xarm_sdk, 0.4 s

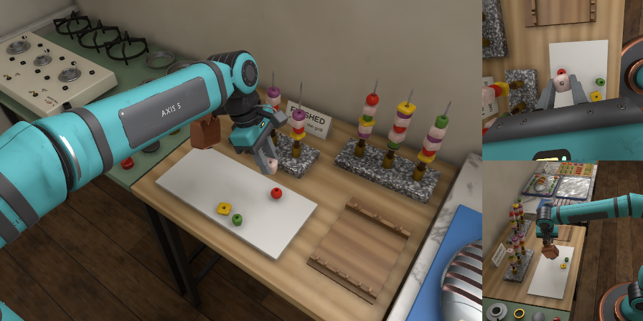R 604 -93 133, 3 -35 -94, -100 -9 0, 28. Camera 120 -371 737, 55 41 -73, 54 -84 -6
arm.set_servo_cartesian([603.5, -93.0, 133.0, 179.9, -20.7, -84.6])
arm.set_gripper_position(218)

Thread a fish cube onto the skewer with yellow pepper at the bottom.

arm.set_servo_cartesian([668.4, -85.6, 235.7, 180.3, -21.0, -47.8])
arm.set_gripper_position(206)
